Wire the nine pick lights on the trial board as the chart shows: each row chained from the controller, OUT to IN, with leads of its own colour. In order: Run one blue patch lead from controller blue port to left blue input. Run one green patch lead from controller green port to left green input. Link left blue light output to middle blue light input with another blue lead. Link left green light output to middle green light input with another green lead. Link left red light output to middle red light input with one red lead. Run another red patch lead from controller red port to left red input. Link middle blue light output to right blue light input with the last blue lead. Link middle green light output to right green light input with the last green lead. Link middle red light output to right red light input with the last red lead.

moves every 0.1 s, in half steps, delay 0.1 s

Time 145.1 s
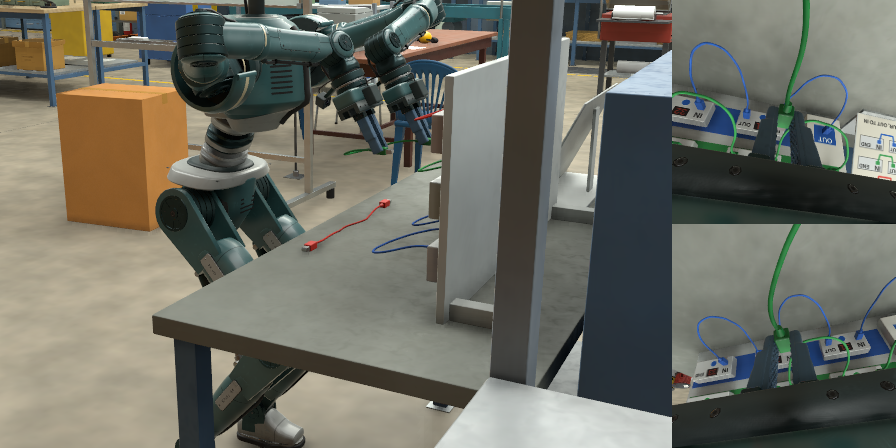C517 R521592671542588478545501589015e441535636 L546594703542588479546499589015e552530783

B500460501
B501459500
B501459500
B500460501
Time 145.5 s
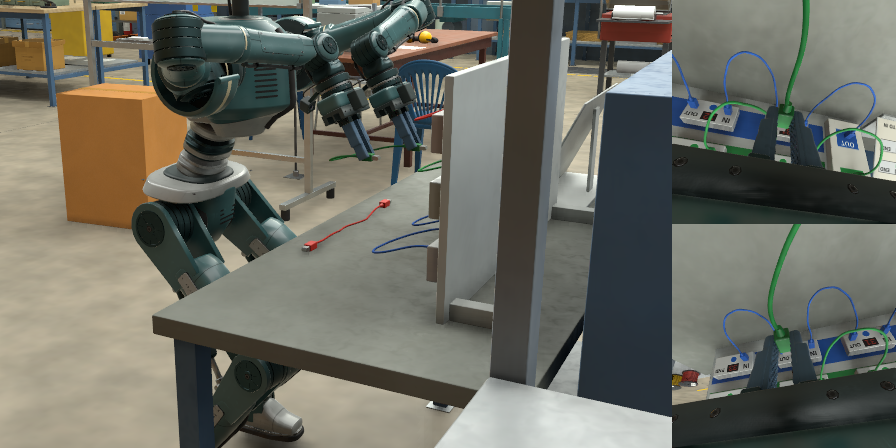C517 R514592656542588478545501589015e433535621 L539594688542588479546499589015e544530768

B500461501
B500462501
B500463500
B500465501
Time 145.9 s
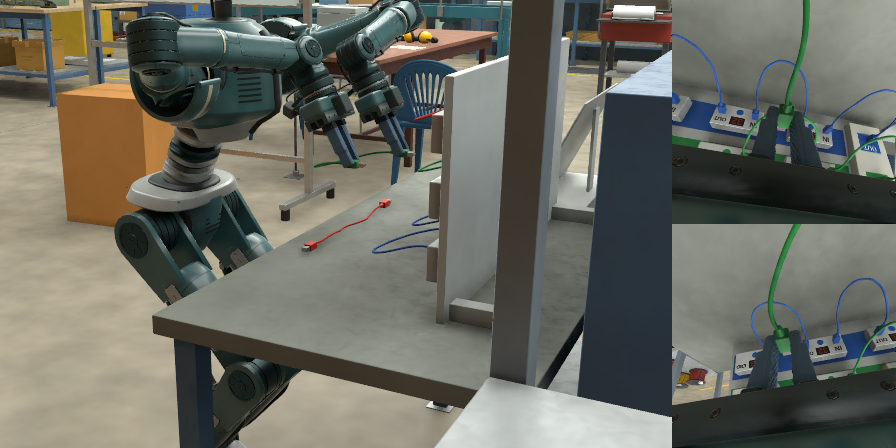C517 R506592642542588478545501589015e426535606 L532594674543588479546499589015e536530753

B500467501
B500469501
B500472500
B501474500
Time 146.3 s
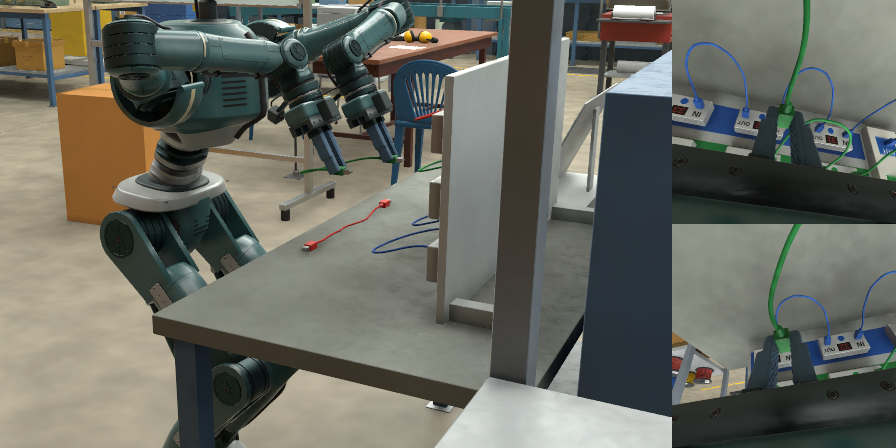C517 R500592629542588478545501589015e420535593 L525594661543588479545499589015e530530741

B501477500
B500480500
B500484500
B500487501
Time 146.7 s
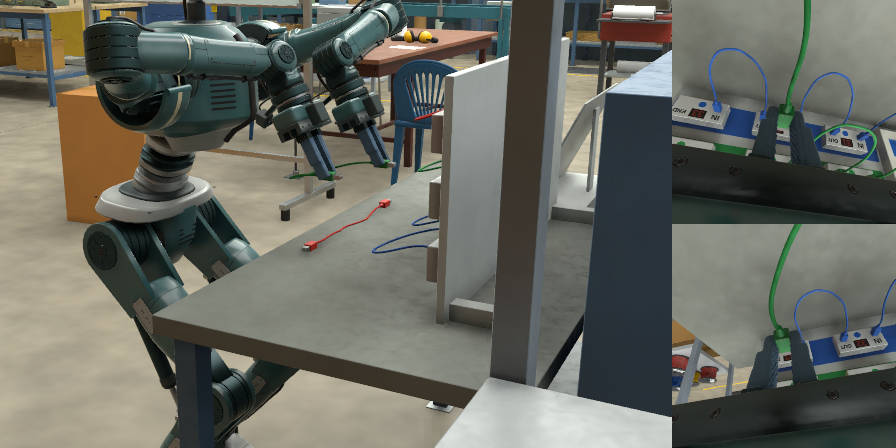C517 R495592619542588478545501589015e415535583 L521594651543588479545499589015e525530731

B500490501
B500494500
hold
hold
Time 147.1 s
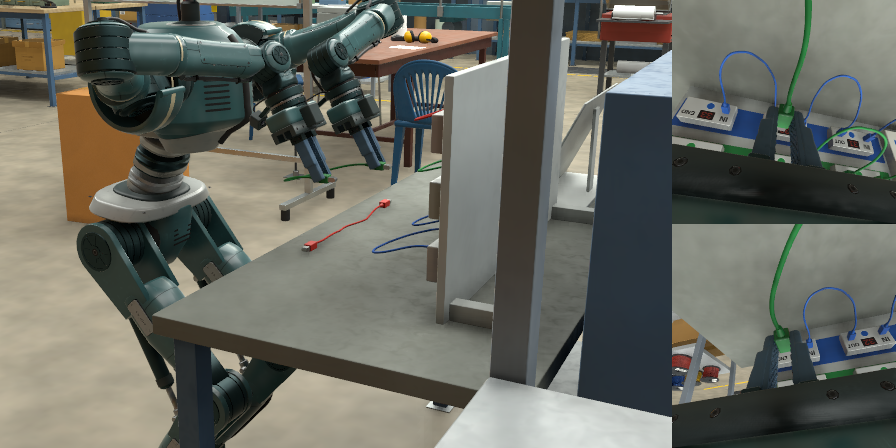C517 R494592616542588478545501589015e414535580 L519594648543588479545499589015e523530728

hold
hold
hold
R531500483 L531500481
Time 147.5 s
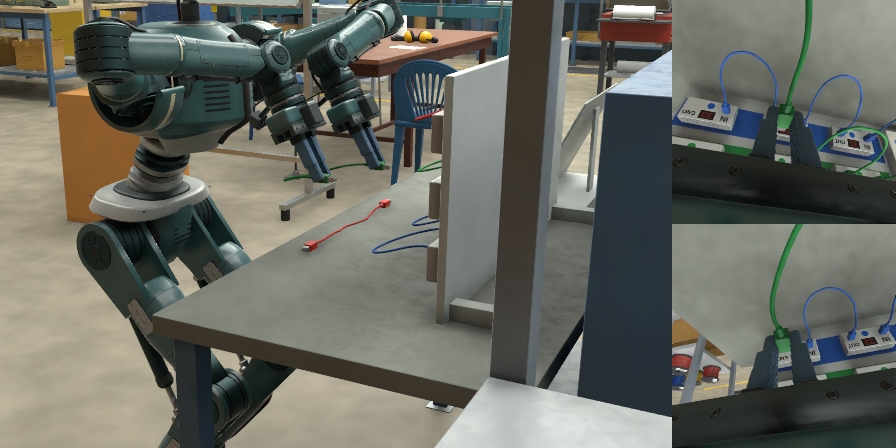C517 R494592616542588478545501589015e414535581 L519594648543588479545499589015e524530728

R560502463 L562500463
R576504455 L578502453
R576502457 L578500455500502500500
R572500459500502498500 L574498457
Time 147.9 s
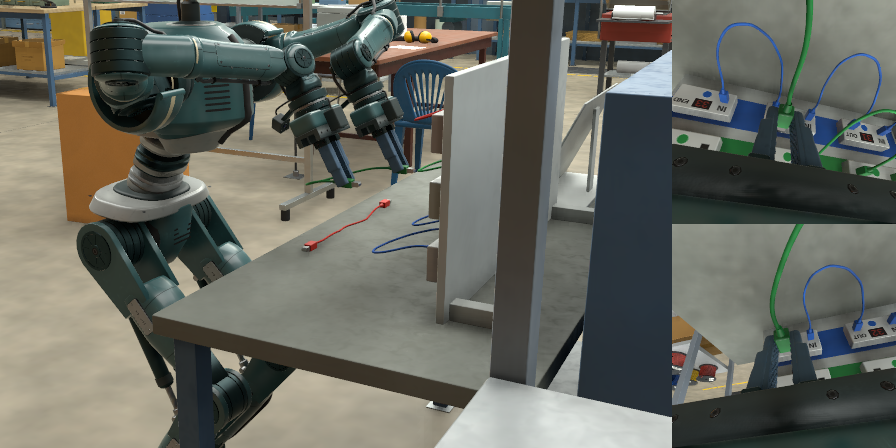C517 R506593609541588478545501589015e419535581 L532594641542588480545499589015e524533726

R568500459e541496512 L570500459
R562500463 L562500463
R553498472 L553498470
R531500485 L531498483
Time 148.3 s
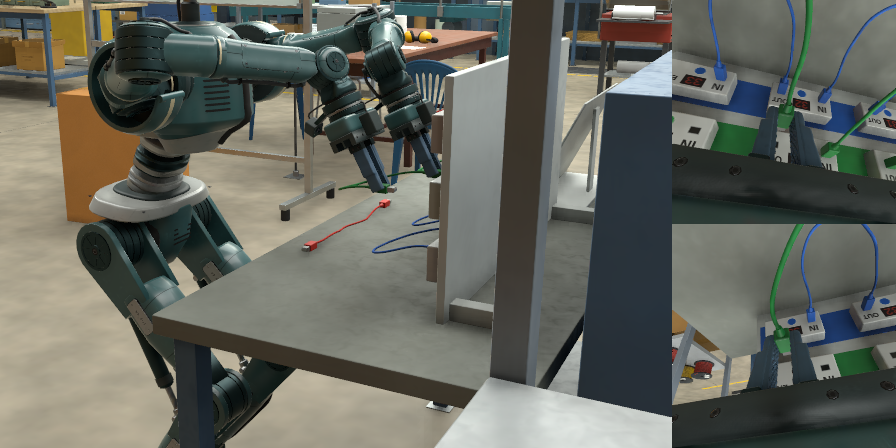C517 R521593601542588478546501589015e430535584 L547594632542588479546499589015e522539719

hold
hold
hold
hold
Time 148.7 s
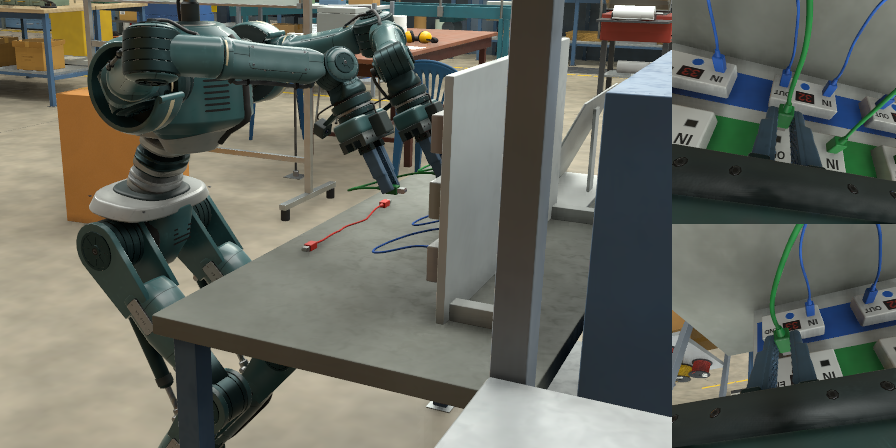C517 R523593600542588478546501589015e431535584 L548594632542588479546499589015e522539718

L512496493498502500500
L521494487496504498500
L523496487
L520498489
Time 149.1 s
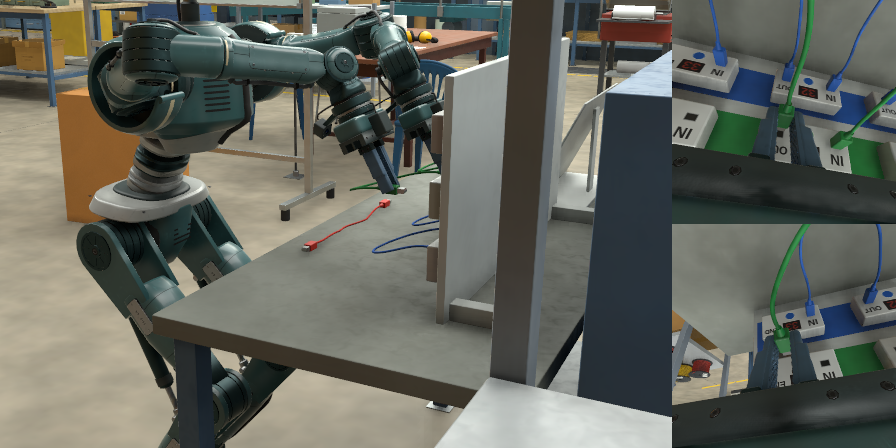C517 R523593600542588478546501589015e430535584 L552594630542588477548500588015e521540717

L518498489
L518500489
L520500489
L522500489
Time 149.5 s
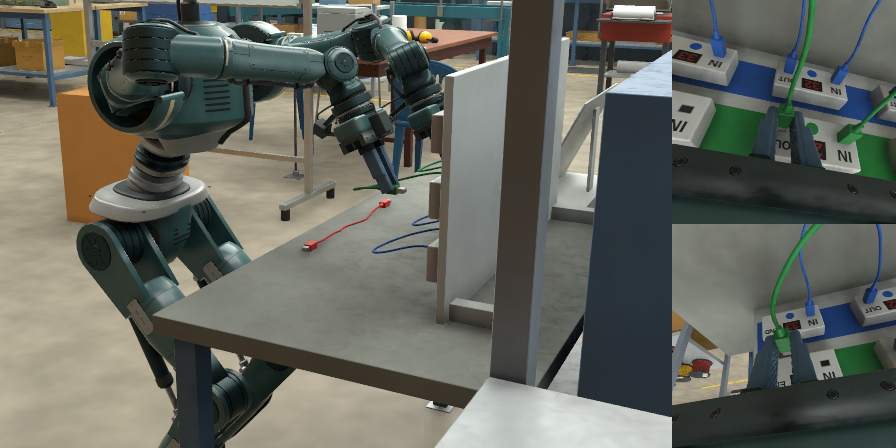C517 R523592600542588478546501589015e430535584 L555593628542588478547500588015e520541714

L523500487
L523500487
L522500489
L516500491
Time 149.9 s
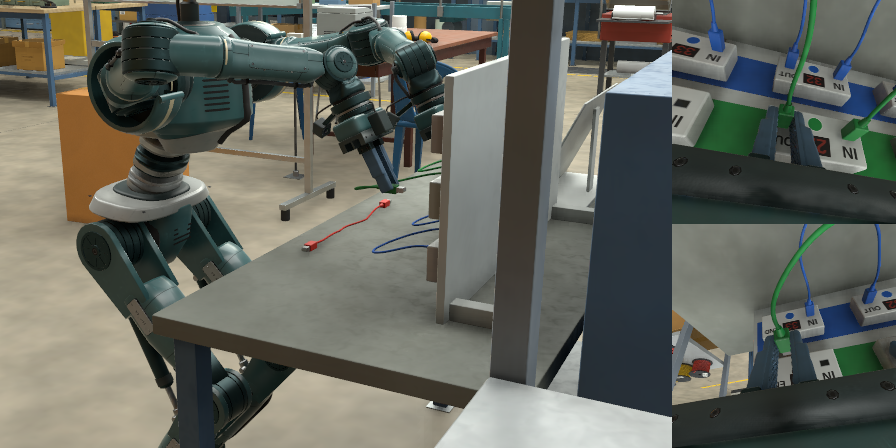C517 R522592600542588478546501589015e430535584 L557593627541589478547500588015e519543712

L508500496
L500500500
L498500500
hold
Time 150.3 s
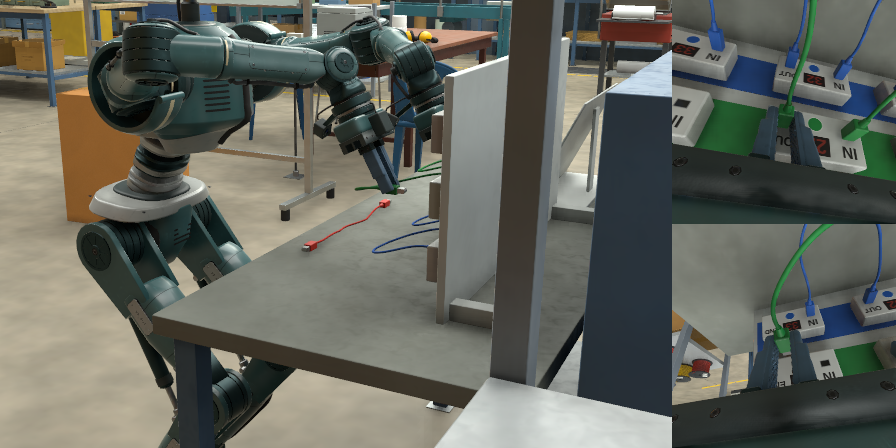C517 R523593600542588478546501589015e431535584 L557594627542588477548500588015e520542714

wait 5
L496500500
hold
hold
hold
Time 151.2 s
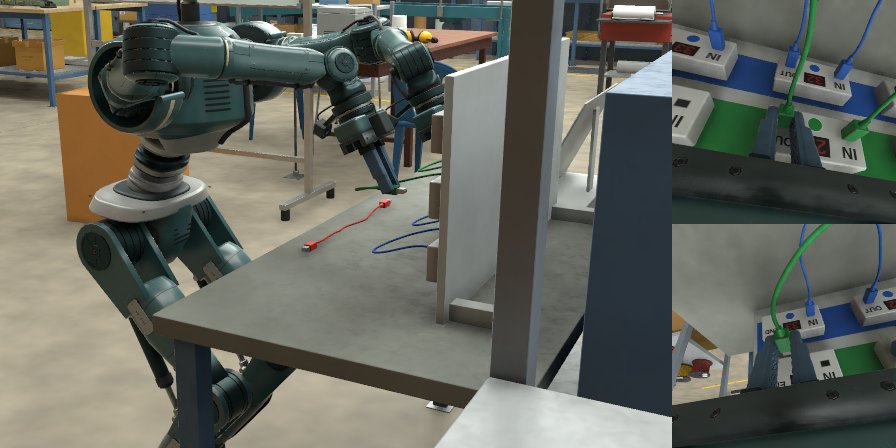C517 R523593600542588478546501589015e430535584 L557594627543587477547500588015e520542714

L496500500500502502519
hold
hold
L502500500
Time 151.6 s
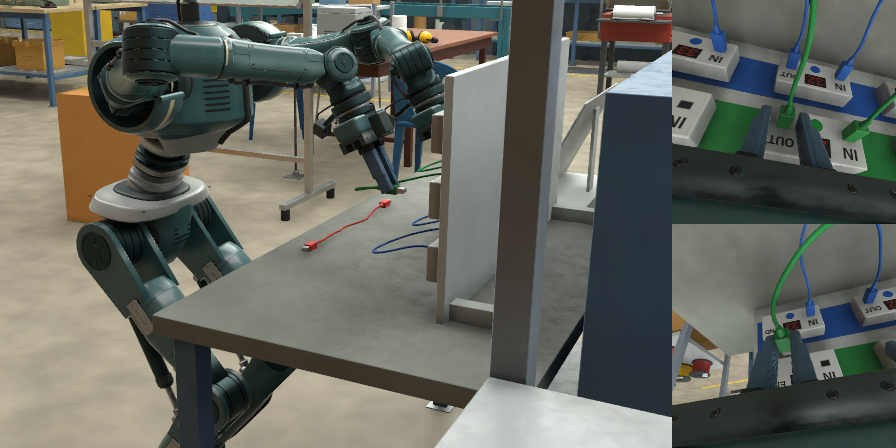C517 R523593600542588478546501589015e430535584 L556594627542588476548500588034e520542714

R502500502 L500496502
R515500511 L488480507
R527500519 L479462515
R533500523 L465458534502498500500
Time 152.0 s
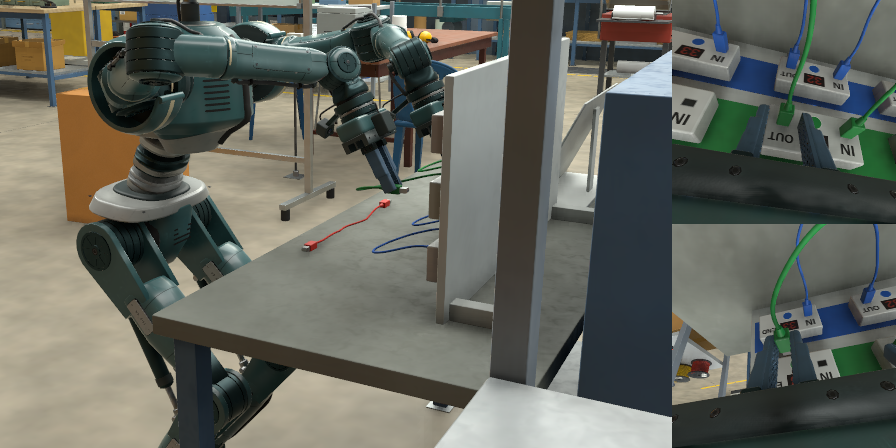C517 R524593602542588478546500589015e432535585 L555591628542588476548500588034e520541715

R533498519 L454466552
R533498517 L445474560
R533498515 L441480561
R532500511 L436482559502498500500
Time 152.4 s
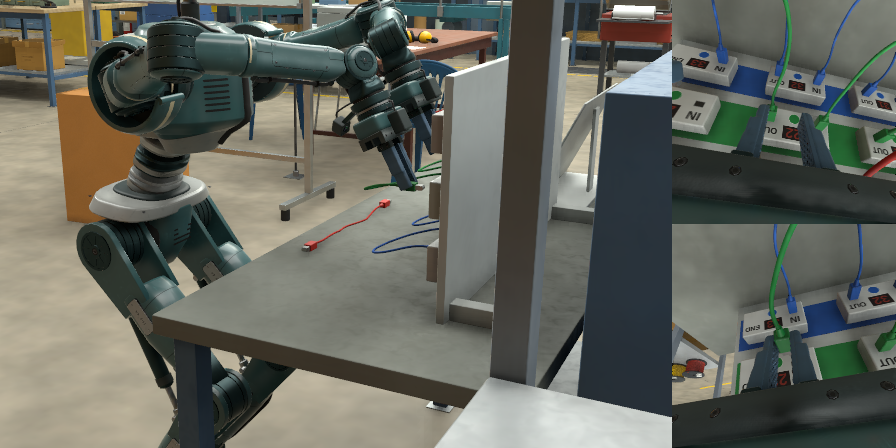C517 R532592606542588478546501589015e441535589 L543583640543588477548500588034e524531728

R528500507 L440484551
R516500503 L463490532502498502500
R506500502 L486498511
hold
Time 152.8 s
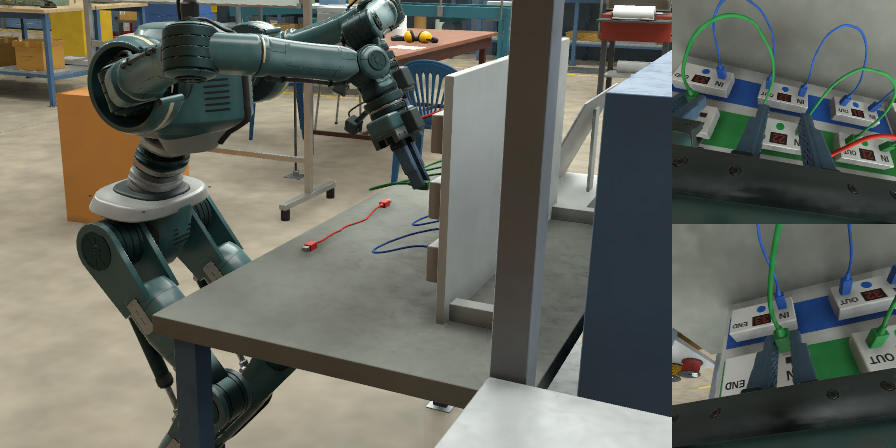C517 R536592607542588478546501589015e444535591 L535581647543588478547499589034e524528733

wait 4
L502500500
hold
hold
hold
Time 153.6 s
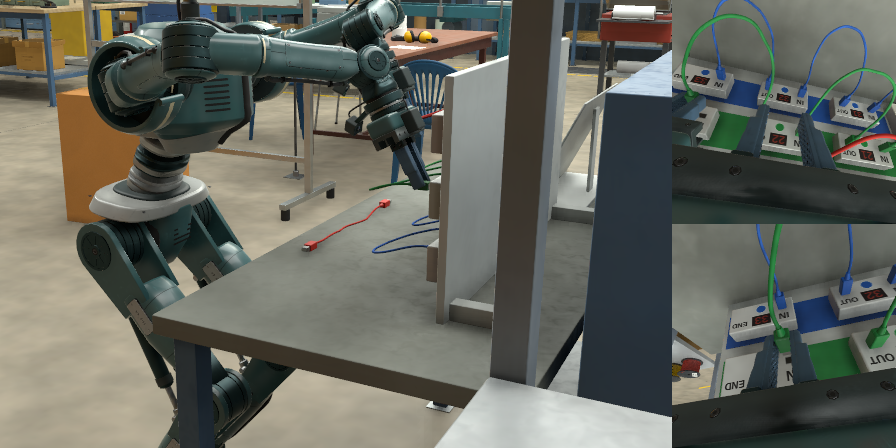C517 R536593607542588478546501589015e444535591 L535581647542588479547499589034e524528733

R510502494500502500500
R519502487
R523502487
R520500489
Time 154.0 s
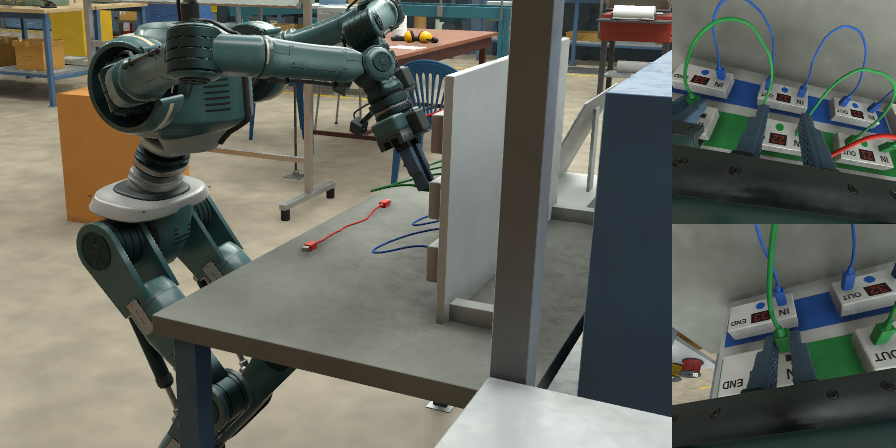C517 R539593605542588477546501589015e445536592 L535581647542588479546499589034e524528733

R518500491
R518500491
R520500489
R522500489
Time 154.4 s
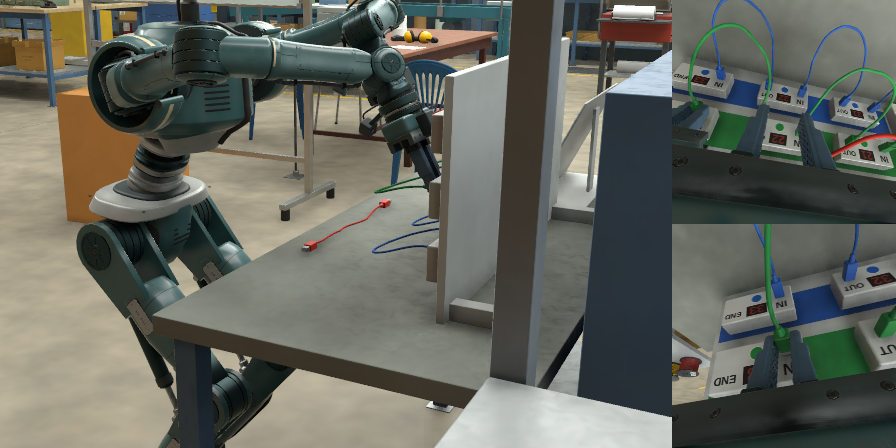C517 R543593603542588478546501589015e449537594 L535581647542588479546499589034e524528733

R523500487
R523500487498500498500
hold
hold
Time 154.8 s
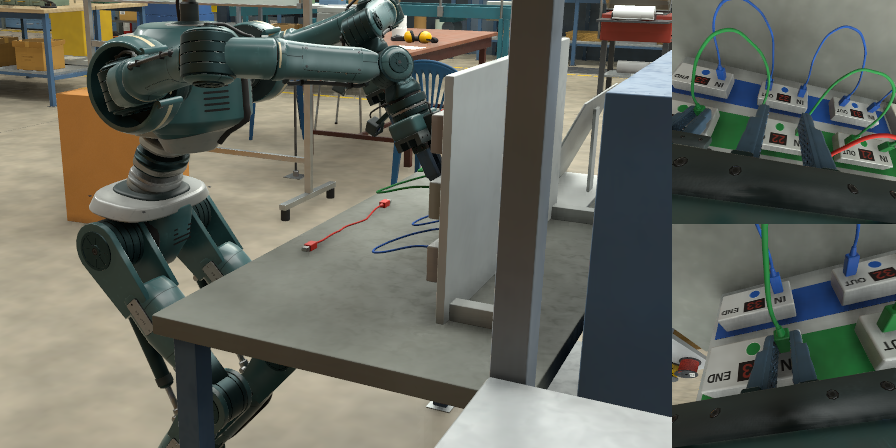C517 R545593602540589478546501589015e451538595 L535581647542588479547499589034e524528733

R506500494
R498502498
R496500500
hold
